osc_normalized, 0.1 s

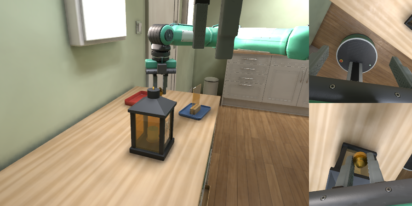R 606 -380 188, 0 0 -100, -100 -6 0, 23. L 576 50 403, 0 0 -100, 0 -100 0, 110. Camera 686 372 434, -7 -93 -37, -100 7 1

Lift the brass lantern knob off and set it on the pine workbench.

[-0.013, -0.043, -0.141, 0.003, 0.003, -0.096, 0.75, 0.000, 0.000, 0.000, 0.000, 0.000, 0.000, -1.00]
